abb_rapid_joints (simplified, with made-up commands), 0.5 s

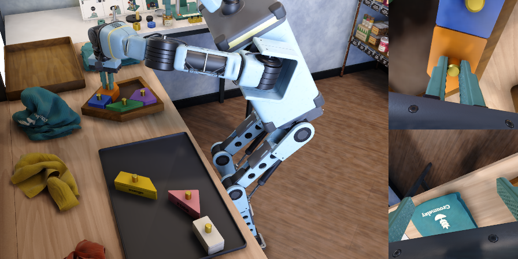R joints 28 129 33 126 139 -87 47, 324 -286 261, 0 0 -100, 0 100 0, 110. L joints 133 -1 -108 60 -69 82 122, 585 -24 65, 0 0 -100, 91 -42 0, 16. Torso joints 371. Base. Camera 495 1389 909, -14 -78 -61, -99 17 1
T_ROB_R: MoveAbsJ [28.2,129.3,33.3,125.9,138.6,-87.5,47.4], v10, fine, tool0;
T_ROB_R: g_MoveTo 110.0;
T_ROB_L: MoveAbsJ [133.3,-1.1,-108.1,59.6,-68.5,81.7,122.2], v10, fine, tool0;
T_ROB_L: g_MoveTo 16.4;
Set_torso [371.4];
Set_base [0.0,0.0,0.0];

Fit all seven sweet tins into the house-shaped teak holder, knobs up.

T_ROB_L: MoveAbsJ [133.3,-1.3,-108.1,59.2,-68.5,81.8,122.0], v10, fine, tool0;
T_ROB_L: g_MoveTo 31.4;
Set_base [0.1,0.0,0.0];
